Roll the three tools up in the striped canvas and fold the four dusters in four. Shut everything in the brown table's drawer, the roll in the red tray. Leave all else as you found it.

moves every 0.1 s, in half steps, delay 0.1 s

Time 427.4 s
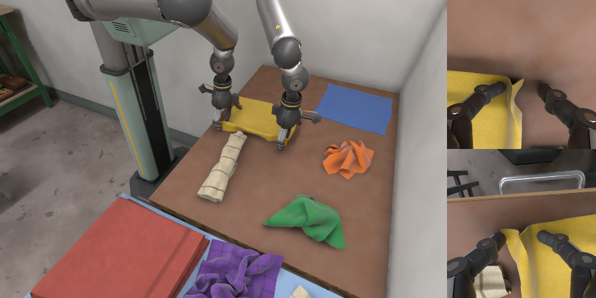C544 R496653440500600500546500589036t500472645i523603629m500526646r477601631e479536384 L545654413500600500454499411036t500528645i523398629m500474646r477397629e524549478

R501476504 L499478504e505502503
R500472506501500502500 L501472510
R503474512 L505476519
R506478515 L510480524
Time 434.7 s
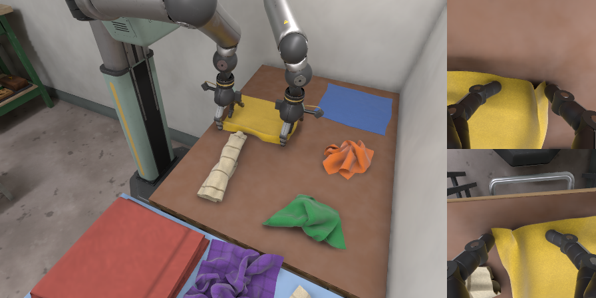C544 R498653444500600500546500589060t500459644i523603629m500537646r477601631e481537387 L549654420500600501454501411051t500537645i523400631m500468646r477400632e530549484

Rm500501501 Lt500498500m500501500
R501494504t500504501m500495501 L499494504t500495499i500501501m500507499r500499499
R501484504t500508501m500491501 L500484506498500501500t500491499i500504503m500512498r500502502
R503474512t500511500m500488500 L503474512t500490498i500507506m500513497r500506504
R507468519498498499500t500511500m500495500 L505466517t500491499i500507505m500511498r500507505
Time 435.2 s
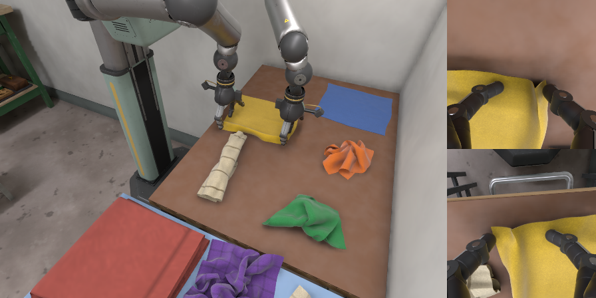C544 R498652444500600500546500589056t500461645i523603629m500535647r477601631e481536387 L549653420500600500454500411042t500533644i523400632m500473646r477401633e531548485

R514470529t500505500m500495500 L508470525t500501501i500498498m500496502r500499499
R513484526t500505500 L507482521t500500502i500493494r500491493
Rt500503499i500499501m500493498r500501499 Lt500501501
Rt500501500i500500501m500499500
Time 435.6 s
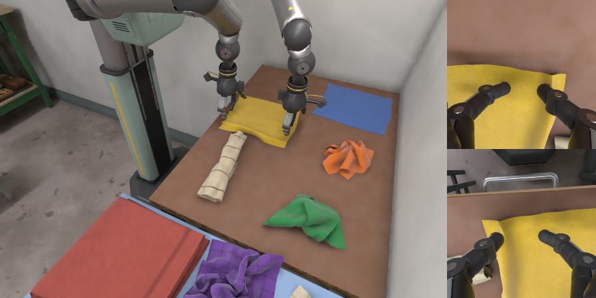C544 R501646449500600499545501589040t500470645i523603629m500527647r477601630e483533391 L551647424500600500454500411034t500529644i523402633m500477646r477403634e535543490

Rt500501500r500502498 Lt500499500
R499498502 L499498502
R503500512t500501500m500501500 L503498510
R507502521i500501499 L507502519
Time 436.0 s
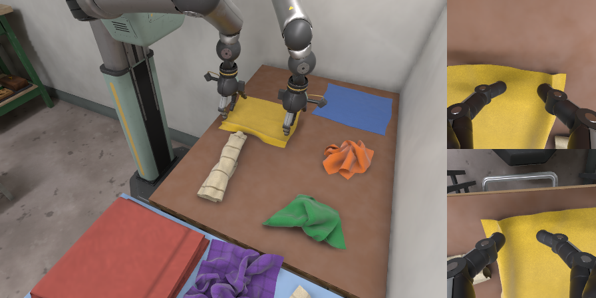C544 R501646449500600499546501589037t500471645i523602630m500526647r477601631e483533391 L551647424500600500454500411036t500528645i523398629m500474647r477397629e535543490

R510504530 L511504528
R514506538 L515506533
R516506539 L517506535
R516506539 L517506535
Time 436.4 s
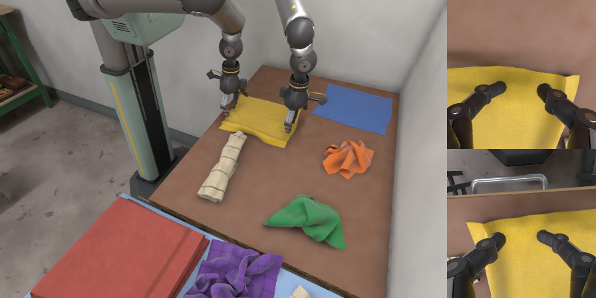C544 R503647454500600499546501589036t500472645i523601630m500526647r477601631e486535396 L554648429500600500454500411036t500528645i523398629m500474647r477397629e538543495

R510504532502502499500 L514504529
R506504523 L510502522
R503502512 L503500512
hold
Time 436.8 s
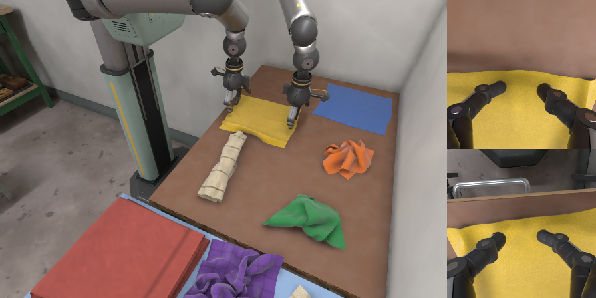C544 R506649461500600500546500589036t500472645i523601630m500526647r477601631e489537402 L557650435500600500454500411036t500528645i523398629m500474647r477397629e541543500

hold
hold
hold
hold
